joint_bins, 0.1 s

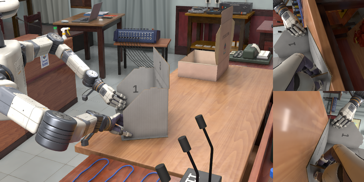R joints 78 49 -108 118 -1 -30 15, 552 -84 22, 83 0 -56, 0 100 0, 0, tips 12 40 124, 21 51 125, 4 52 124, -12 53 120, -29 52 109. L joints 85 67 -116 115 -10 -8 20, 555 214 25, 83 -1 -56, 1 100 0, 0, tips 13 -41 123, 21 -52 125, 4 -53 124, -12 -54 120, -30 -53 109. Torso joints 593. Camera 400 -1350 695, 14 93 -35, 99 -15 -1

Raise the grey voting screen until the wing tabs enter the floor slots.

132 129 127 131 132 127 126 0 128 128 128 128 128 128 128 128 128 128 128 128 128 128 128 136 129 122 131 132 127 127 0 128 128 128 128 128 128 128 128 128 128 128 128 128 128 128 128
